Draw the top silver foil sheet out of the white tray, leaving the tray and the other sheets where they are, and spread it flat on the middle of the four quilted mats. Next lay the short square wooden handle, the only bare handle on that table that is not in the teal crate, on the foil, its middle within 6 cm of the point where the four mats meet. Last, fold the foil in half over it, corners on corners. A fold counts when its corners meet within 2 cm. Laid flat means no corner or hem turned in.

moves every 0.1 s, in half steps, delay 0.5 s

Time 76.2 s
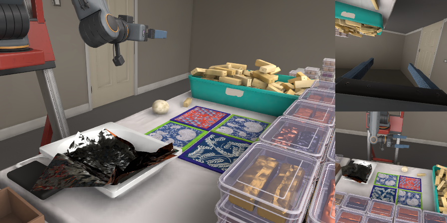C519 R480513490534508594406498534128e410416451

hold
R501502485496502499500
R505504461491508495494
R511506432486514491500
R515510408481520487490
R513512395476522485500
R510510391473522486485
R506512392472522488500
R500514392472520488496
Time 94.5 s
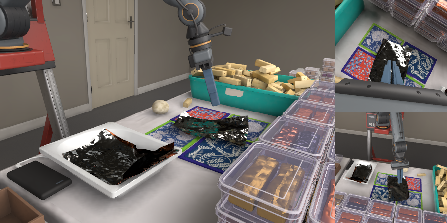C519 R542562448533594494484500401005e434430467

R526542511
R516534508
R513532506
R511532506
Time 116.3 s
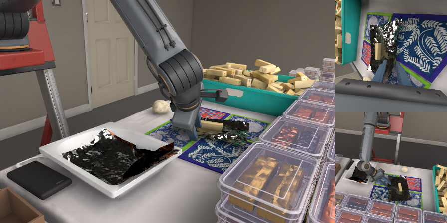C519 R524580431523576561473565429033e440456431

hold
hold
hold
hold
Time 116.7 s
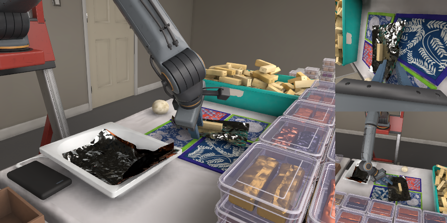C519 R525580434523576561473565429033e441455432

R499502497499500502497
R500504494
R500506494498502499500
R500506494
R499504496
R499502497500500500497
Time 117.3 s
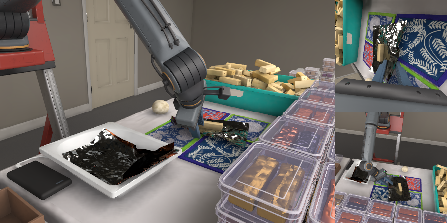C519 R526579435523576561473565429033e441455432

hold
R500500500500500500497
hold
R500500500500500500497
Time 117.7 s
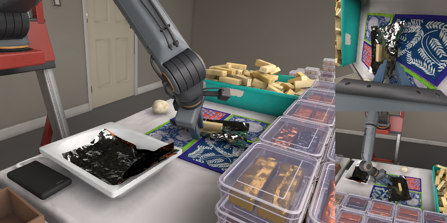C519 R526580433523577560472564428030e441456432

hold
R500500500500500500497
hold
R500500500500500500497
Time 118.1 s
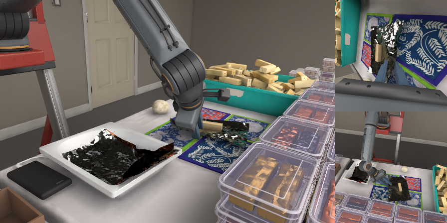C519 R526581433523577560472564428024e441456432

hold
R500500500500500500497
hold
R500500500500500500497
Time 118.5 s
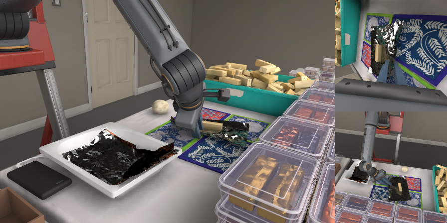C519 R526581433523577560472564428018e441456432

hold
R500500500500500500497
hold
R500498500500500500497
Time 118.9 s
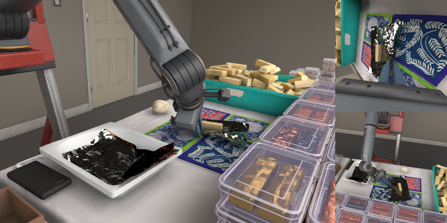C519 R526581433523577560472564428012e441456432

hold
R500500500
R500500500500500500507
R500500500
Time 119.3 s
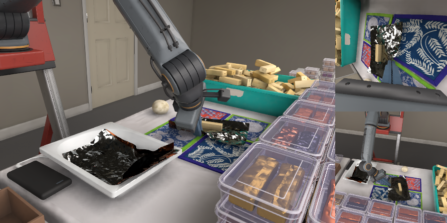C519 R526581433523577560472564428002e441456432

hold
hold
hold
hold
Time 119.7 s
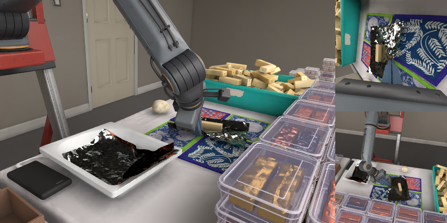C519 R526581433523577560472564428001e441456432

R501486503496502501500
R502474507488504498500
R504466514478502501500
R504468518472502507500
R505472521469500510500
R505478521466498513500
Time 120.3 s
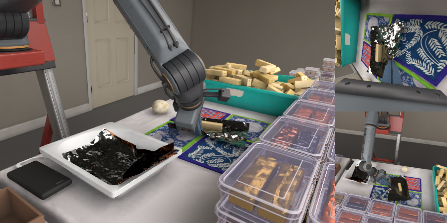C519 R526581433523577560473564428002e441456432

R507482522465498515500
R507486522466498513500
R507490522466498513500
R507492523466498513500
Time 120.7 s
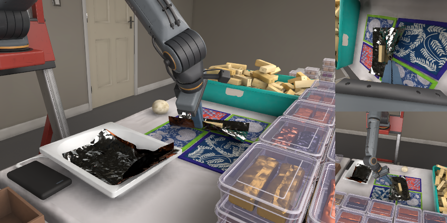C519 R527574436523585548470553420002e439445440

R507492523464498513500
R507494523464498513500
R509498524464498513500
R509500524464498513500
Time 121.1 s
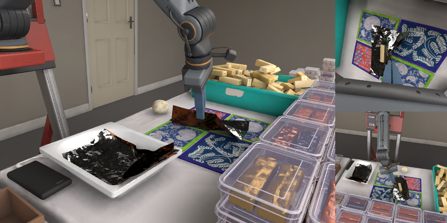C519 R528570440514596524467527410002e438438452

R509500524464498511500
R509502524464498511500
R510504525464498511500
R508506526464498513500
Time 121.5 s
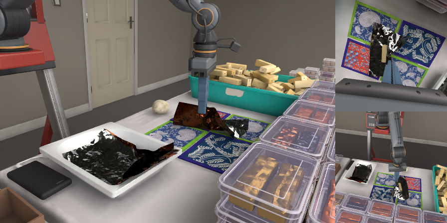C519 R530568446504600498467499405002e441437465

R508508526464498513500
R508508526464496511500
R509508524464496511500
R509510522464498511500
